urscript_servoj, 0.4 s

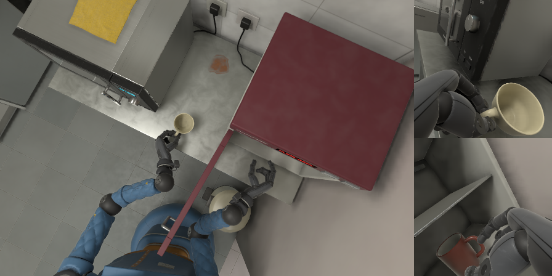R joints 42 -17 14 132 -36 -75 71, 614 -370 938, 93 3 -37, 4 -100 1, 20, tips 21 18 124, 26 74 124, 6 35 96, -12 37 101. L joints 63 -1 -51 93 -17 -93 123, 700 -15 851, 69 -44 -58, -53 -85 0, 0, tips 19 -35 124, 24 -45 117, 6 -44 114, -13 -37 59. Torso joints 176. Camera 587 -163 1896, 11 1 -99, 12 -99 0
servoj([0.7350, -0.3035, 0.2515, 2.3081, -0.6323, -1.3102, 1.2423]) # right
rq_move(202) # right
set_thumb([0.021, 0.018, 0.124]) # right
set_index([0.026, 0.074, 0.124]) # right
set_middle([0.006, 0.035, 0.096]) # right
set_ring([-0.012, 0.037, 0.101]) # right
servoj([1.1039, -0.0258, -0.8908, 1.6255, -0.3042, -1.6168, 2.1470]) # left
rq_move(255) # left
set_thumb([0.019, -0.035, 0.124]) # left
set_index([0.024, -0.045, 0.117]) # left
set_middle([0.006, -0.044, 0.114]) # left
set_ring([-0.013, -0.037, 0.059]) # left
set_torso([0.176])

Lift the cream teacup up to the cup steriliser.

servoj([0.7324, -0.3039, 0.2518, 2.3069, -0.6319, -1.3077, 1.2436]) # right
rq_move(201) # right
set_index([0.026, 0.074, 0.125]) # right
set_ring([-0.012, 0.036, 0.102]) # right
servoj([1.1829, -0.0058, -0.9223, 1.6396, -0.2304, -1.6714, 2.1713]) # left
set_thumb([0.021, -0.038, 0.123]) # left
set_index([0.023, -0.032, 0.107]) # left
set_middle([0.006, -0.050, 0.119]) # left
set_ring([-0.013, -0.038, 0.060]) # left
